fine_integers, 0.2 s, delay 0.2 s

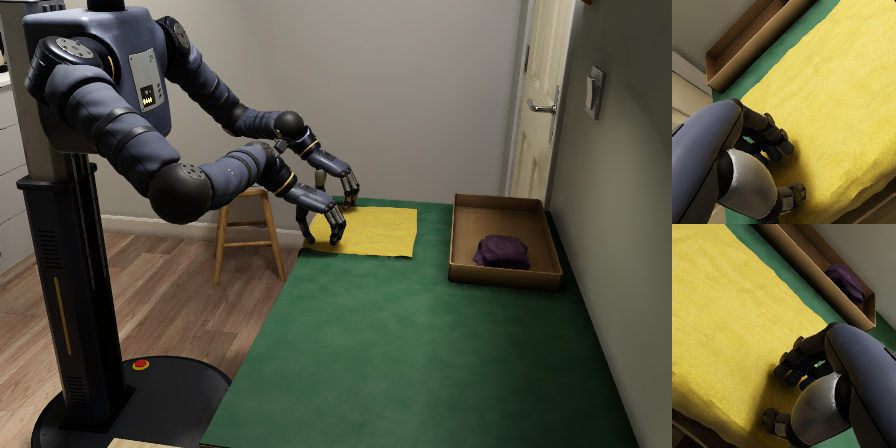R 493 -44 818, 14 2 -99, 98 12 14, 30, tips 15 24 124, 21 69 125, 4 69 125, -12 70 122, -28 72 109. L 500 154 818, 13 -3 -99, -97 22 -14, 29, tips 15 -25 125, 21 -69 125, 4 -70 125, -12 -70 121, -28 -72 109. Base. Camera 664 -1241 1360, -11 91 -39, 99 12 1
49296,-4427,81823,20150,22849,1691,3028,1466,2396,12405,2116,6949,12543,388,6898,12530,-1246,7007,12170,-2764,7175,10921,50025,15447,81824,-19047,23862,-1663,2927,1522,-2493,12455,2085,-6885,12532,395,-6956,12533,-1242,-6953,12145,-2787,-7168,10886,0,0,0

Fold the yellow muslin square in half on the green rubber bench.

50136,-4472,81627,20143,22861,1676,3680,1528,1744,12458,2114,6955,12541,386,6821,12531,-1250,7037,12175,-2757,7160,10920,51123,15467,81669,-19032,23873,-1630,3575,1423,-1908,12538,2087,-6876,12583,391,-6951,12589,-1245,-6947,12149,-2781,-7153,10885,-2,0,4
